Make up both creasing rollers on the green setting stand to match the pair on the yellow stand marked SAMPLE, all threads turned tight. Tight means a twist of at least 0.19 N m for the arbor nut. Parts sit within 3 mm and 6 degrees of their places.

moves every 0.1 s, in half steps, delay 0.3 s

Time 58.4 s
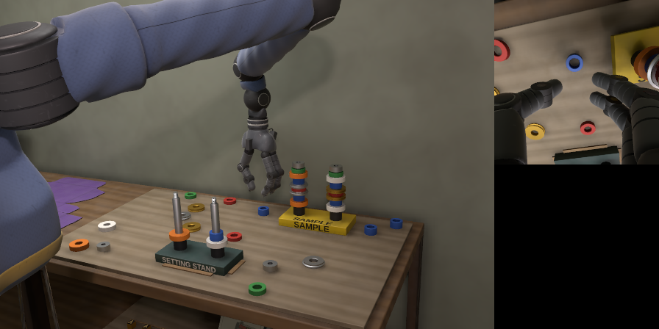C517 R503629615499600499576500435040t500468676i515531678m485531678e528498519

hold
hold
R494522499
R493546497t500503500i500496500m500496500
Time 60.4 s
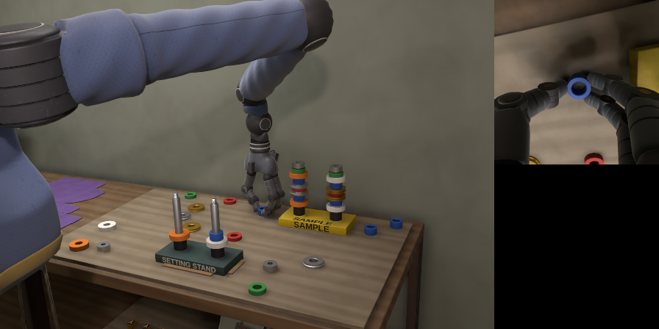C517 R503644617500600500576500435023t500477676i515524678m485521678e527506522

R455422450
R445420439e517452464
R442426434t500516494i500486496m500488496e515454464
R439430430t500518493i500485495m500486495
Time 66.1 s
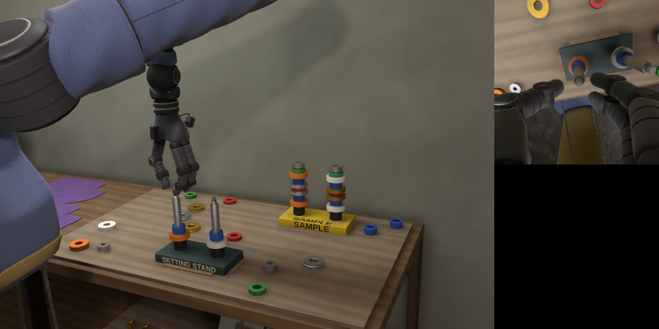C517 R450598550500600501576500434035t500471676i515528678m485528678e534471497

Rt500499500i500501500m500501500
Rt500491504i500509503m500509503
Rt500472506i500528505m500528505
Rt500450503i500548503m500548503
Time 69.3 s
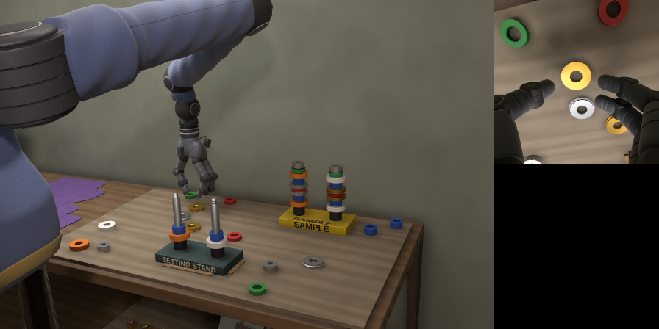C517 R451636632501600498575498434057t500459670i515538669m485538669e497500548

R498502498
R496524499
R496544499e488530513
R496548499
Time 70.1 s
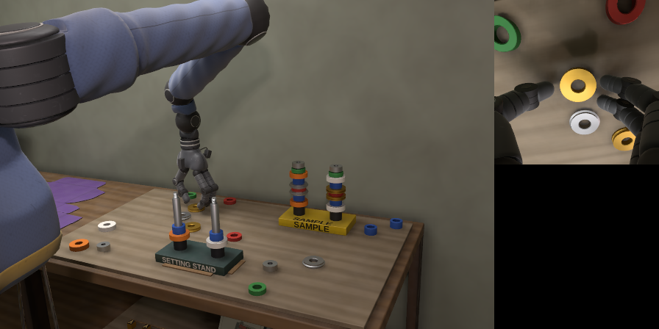C517 R450646632501600499575498434058t500459667i515539667m485539667e496505549

R501520494t500514497i500489497m500489497
R501522494t500518495i500487496m500487496
R499520496t500513497i500490498m500491498
R497520496t500511496i500490497m500491497
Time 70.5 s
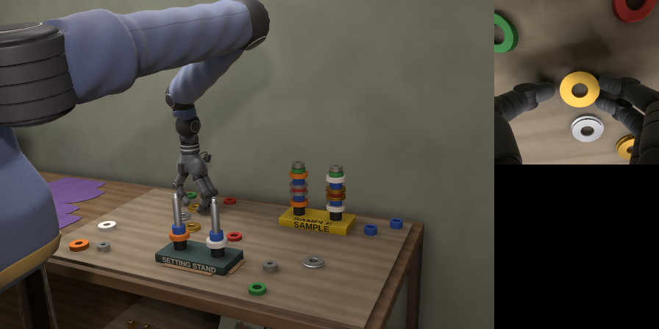C517 R450648632501600500575499434047t500465663i515535665m485534665e496507549

R497520496i500490496m500491496
R497520496t500512495i500489496m500490496
R497520496t500512495i500489496m500490496
Rt500512495i500489496m500490495
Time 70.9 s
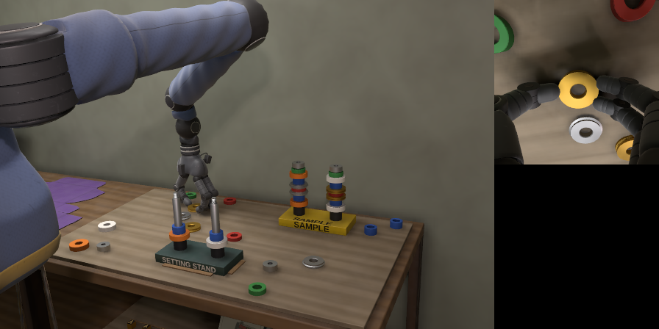C517 R450648632502600499575498434045t500467661i515534663m485533663e496508550

R498516498500498500500t500514493i500486494m500487494
hold
hold
R497502496
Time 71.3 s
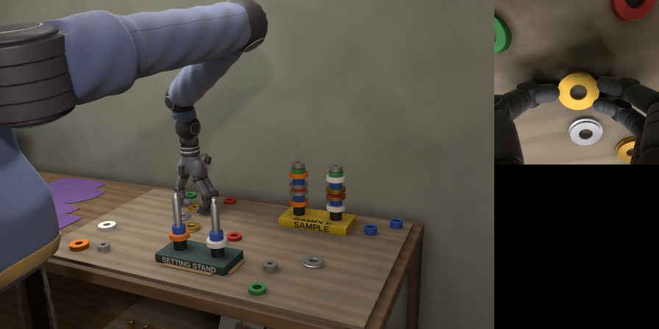C517 R450649632502600499575498434044t500467659i515534661m485533661e495508550

R497492496
R497480496
R498464492
R504442471
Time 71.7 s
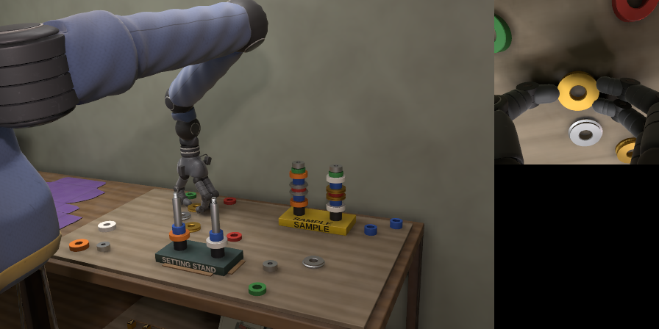C517 R450649632502600499576498434044t500467658i515534660m485532660e496508550

R509430443
R516428426
R518434415
R519440411e556456442
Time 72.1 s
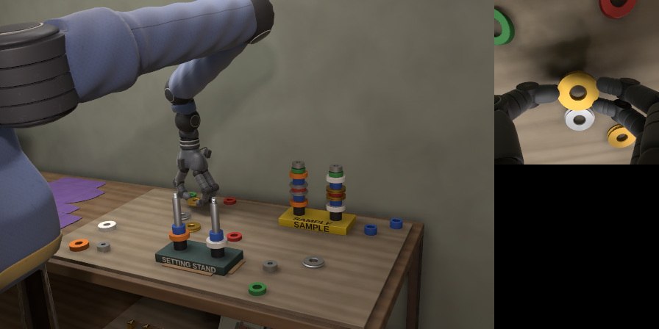C517 R452639626502600500576498434044t500467658i515534660m485532660e502500544

R521442408e553456439
R520444406e554462434
R520448404e554468432
R520448404e553468428
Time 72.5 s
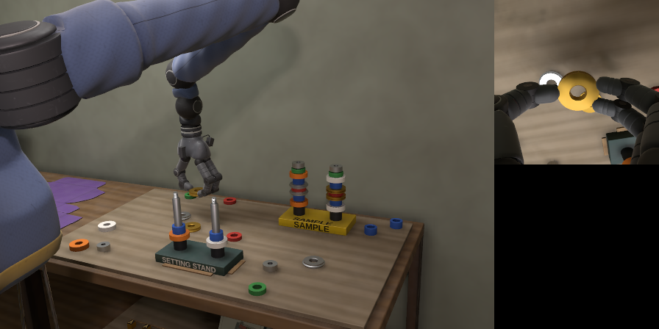C517 R457626607502600500576499435044t500467658i515534660m485532660e515489531

R522452404e549472427
R521454400e548474423
R521454400496498501500e547476419
R521454400e548480415
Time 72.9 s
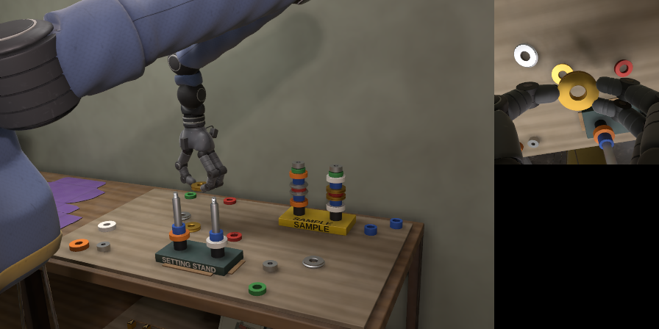C517 R462615587502600500576499435044t500467658i515534660m485532660e527481515

R521458400e546484413
R521460400e542486412
R521464398e543490406
R521472398498500500500e540498404
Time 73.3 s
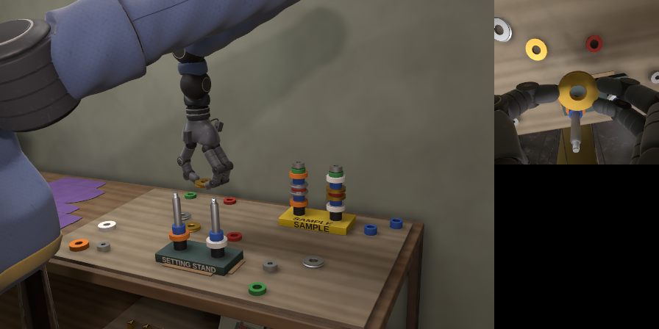C517 R468606565502600500576499435044t500467658i515534660m485532660e537476496

R519480402e537504407
R515498430
R508516460
R501516484
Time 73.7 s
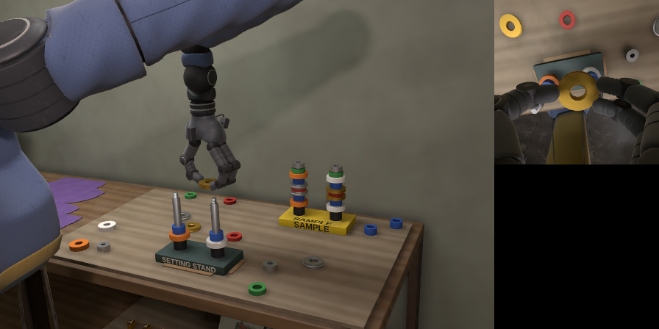C517 R473601544501600500576499435044t500467658i515534660m485532660e545475476

R497504496
hold
hold
hold
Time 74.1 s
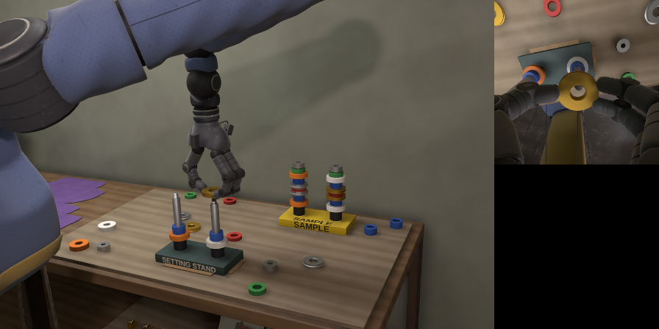C517 R474604539501600499576498435044t500467658i515534660m485532660e547477472

hold
R498496498
hold
hold
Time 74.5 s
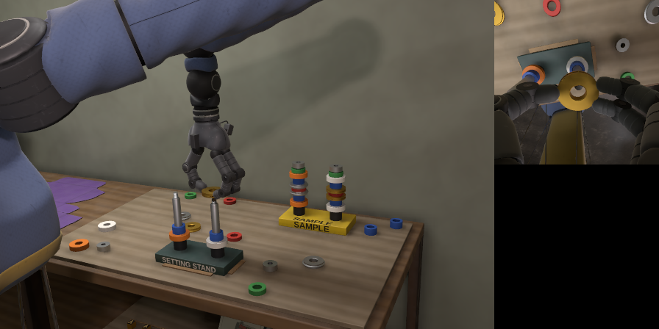C517 R475603538502600499576498435044t500467658i515534660m485532660e547477472

R498508498
R498520498
R498528498
R498530498
R498538498e502522510
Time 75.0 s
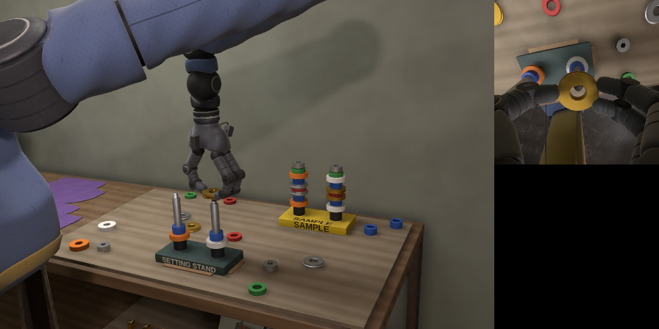C517 R475606538501600499576498435044t500467658i515534660m485532660e548479473

R498548498
R496560499t500513495i500487496m500489497
R498564498t500511496i500489496m500491497e510558510
R498550498t500509497i500491497m500492498e511552504
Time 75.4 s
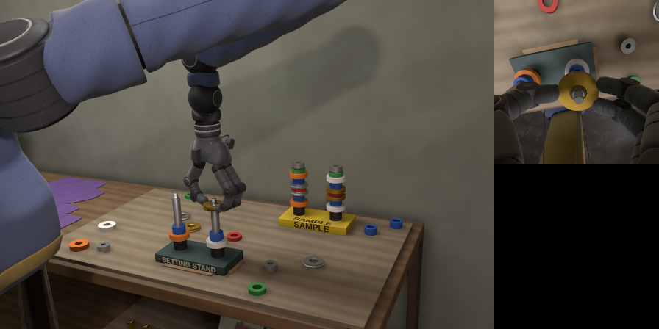C517 R475615538502600499576498435044t500467658i515534660m485532660e548483477

R498532498t500506498i500494498m500495498
R497514496t500502499i500498499m500498499
Rt500500499i500501500m500501500
R496498499t500499499i500502501m500502500
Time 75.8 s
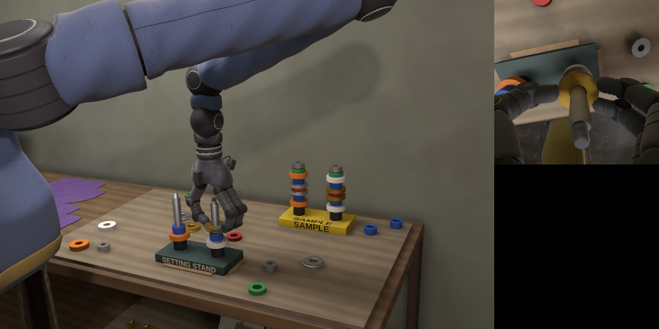C517 R475627538501600499576498435044t500466659i515534660m485532660e549492480

Rt500498501i500503504m500503502
Rt500497502i500504506m500504504
Rm500503504
Rt500498503i500500501
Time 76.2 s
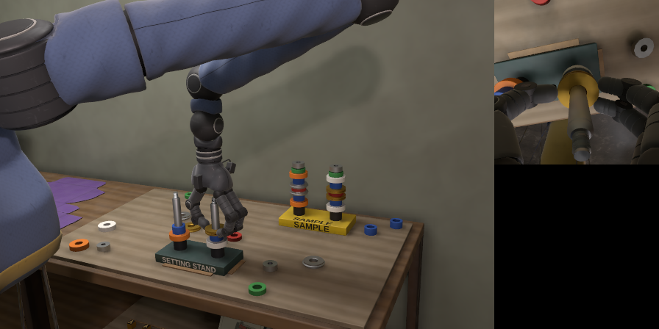C517 R475628538501600499576498435049t500464658i515537662m485535661e549493480

R498492498t500497505i500500502m500502504
R498472498t500497505
R496448499m500501502
R496420501e497456474
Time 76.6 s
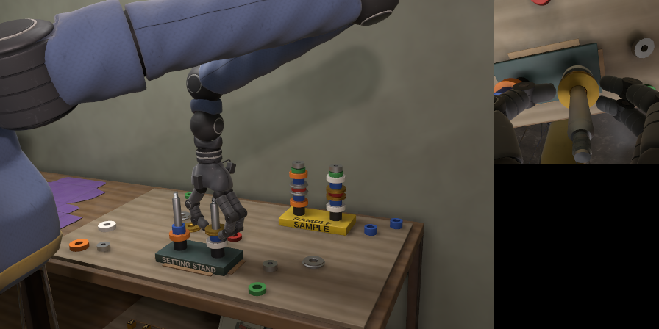C517 R475627538501600499576498435055t500461663i515539666m485539666e549493480

R498404500e497446466
R506402499e500452457
R520410498e504462448
R548440495e512484435
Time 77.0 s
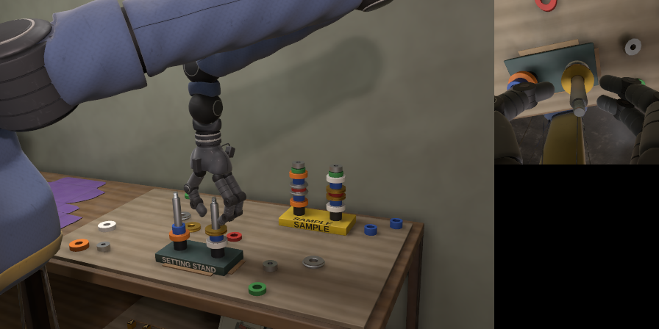C517 R475612538501600500576499435058t500459666i515539668m485540668e549484474

R576472493
R592500492
R598520489
R594534490e519538439
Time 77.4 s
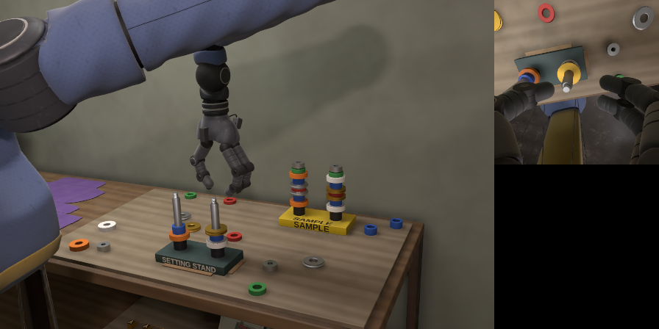C517 R485599537501600500576499435058t500459666i515539668m485540668e551480460

R588542491e514532448
R584550492
R582556490
R578560491
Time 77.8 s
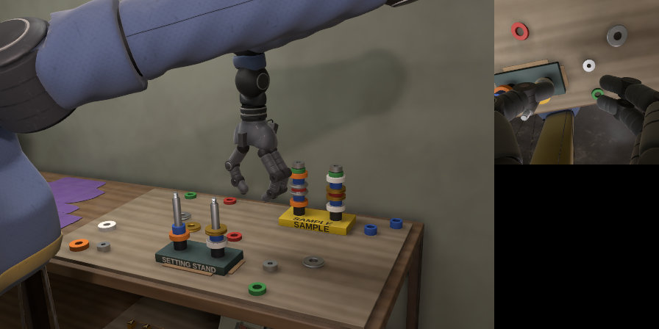C517 R506606536501600499576499435058t500459666i515539668m485540668e555487447

R573566490
R566576491e506536489
R554580493
R534570495e505538497
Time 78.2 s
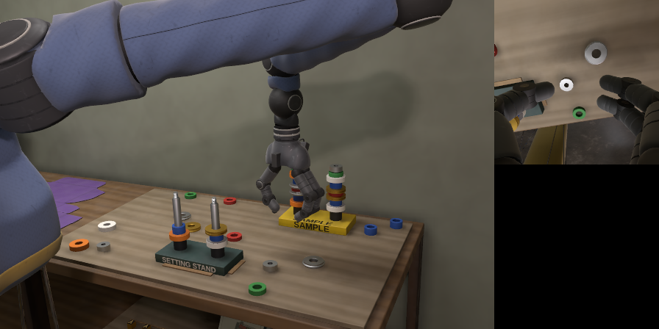C517 R524619534501600499576499435058t500459666i515539668m485540668e558496440

R517556495e505546495
R505530497e504534497
Re502516498
hold
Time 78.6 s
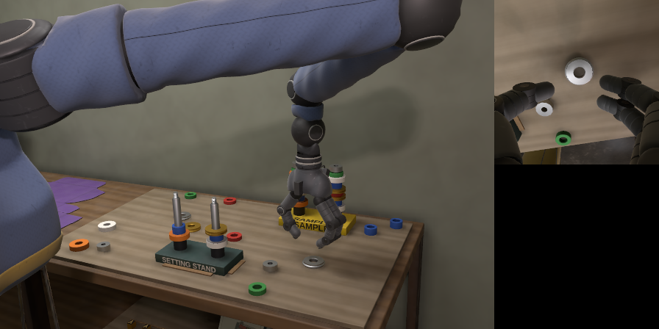C517 R532635533501600498576498435058t500459666i515539668m485540668e559503440

R496498499
hold
hold
R498522502e501528506
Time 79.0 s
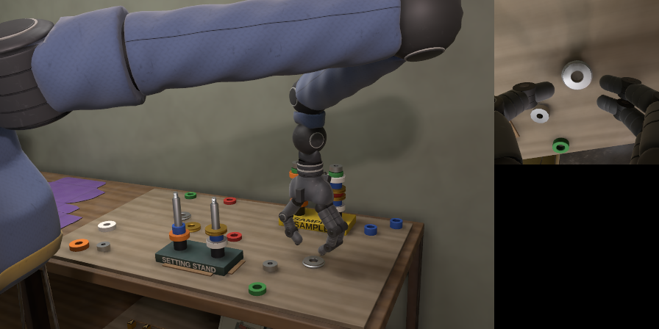C517 R533636533501600499576498435058t500459666i515539668m485540668e559505440

R501544504e502544510
R500550502e502542510
R500538500500500500500t500502498i500497496m500497496e502538502
R497528496t500503498i500499500m500498500e502532498
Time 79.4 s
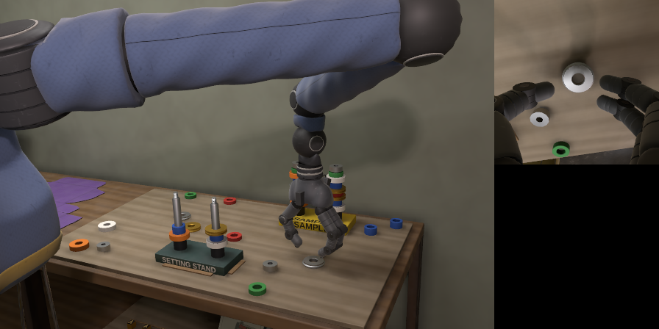C517 R533641534501600499576498435058t500459666i515539668m485540668e559509441

R497520496t500506497i500498500m500497500e500522500
R497516496t500501501i500500499m500499500e500512502
R499518496t500504501i500496499m500496499e500506508
R499520496t500510499i500491498m500491497e500504508
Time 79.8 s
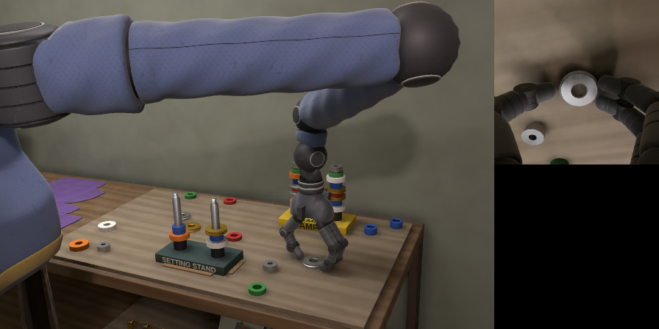C517 R533647535501600499576499435054t500461663i515538666m485538666e559515441

Rt500516497i500486497m500486496e500510502
R501520494i500488497
Rt500513496i500491496m500490496
R500518492
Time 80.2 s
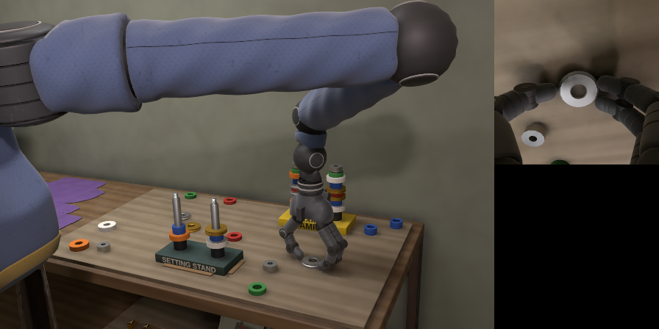C517 R532648535501600500576499435046t500465661i515533664m485533664e559515442

R501518494t500514496m500491496
R499516494t500514495i500490494m500489494
Rt500517493i500488494m500488494
hold
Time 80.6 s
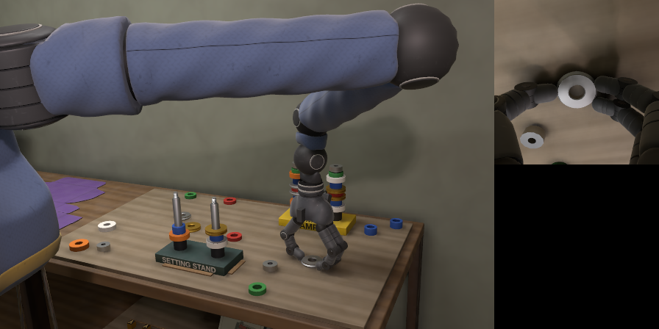C517 R533649535501600500576499435045t500464660i515532661m485532661e559516441

hold
R499502494
R499490494
R497476495
R492460500
